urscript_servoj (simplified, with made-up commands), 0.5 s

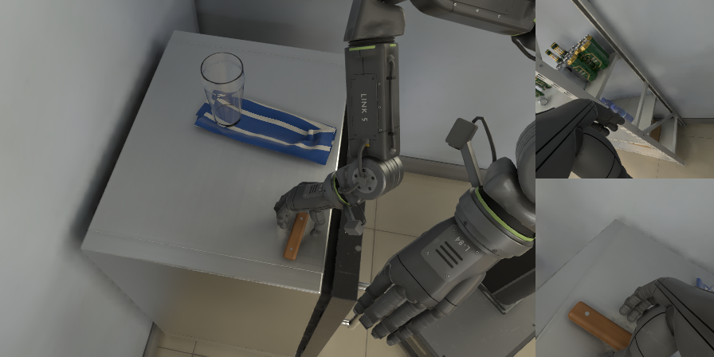R joints -66 138 32 115 47 -63 147, 518 -279 22, 17 12 -98, 60 -80 0, 45, tips 13 10 105, 18 68 105, 3 68 105, -11 69 102, -23 70 92. L joints 131 1 -115 75 -79 67 -109, 564 -73 319, 0 0 -100, -100 0 0, 81, tips 13 10 103, 18 -89 104, 3 -90 105, -11 -90 102, -24 -88 86. Torso joints 740. Camera 758 -43 775, -29 -41 -87, -83 56 1
right: servoj([-1.1467, 2.4112, 0.5608, 2.0075, 0.8280, -1.0980, 2.5726])
right: rq_move(111)
right: set_thumb([0.013, 0.010, 0.105])
right: set_index([0.018, 0.068, 0.105])
right: set_middle([0.003, 0.068, 0.105])
right: set_ring([-0.011, 0.069, 0.102])
right: set_little([-0.023, 0.070, 0.092])
left: servoj([2.2942, 0.0169, -2.0034, 1.3177, -1.3767, 1.1771, -1.8963])
left: rq_move(0)
left: set_thumb([0.013, 0.010, 0.103])
left: set_index([0.018, -0.089, 0.104])
left: set_middle([0.003, -0.090, 0.105])
left: set_ring([-0.011, -0.090, 0.102])
left: set_little([-0.024, -0.088, 0.086])
set_torso([0.740])

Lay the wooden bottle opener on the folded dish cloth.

right: servoj([-1.1592, 2.4302, 0.5425, 1.9954, 0.8150, -1.0804, 2.6003])
right: rq_move(145)
right: set_thumb([0.013, 0.018, 0.104])
right: set_index([0.018, 0.060, 0.105])
right: set_middle([0.003, 0.060, 0.105])
right: set_ring([-0.011, 0.061, 0.102])
right: set_little([-0.023, 0.061, 0.092])
left: servoj([2.2939, 0.0169, -2.0039, 1.3189, -1.3773, 1.1765, -1.8950])
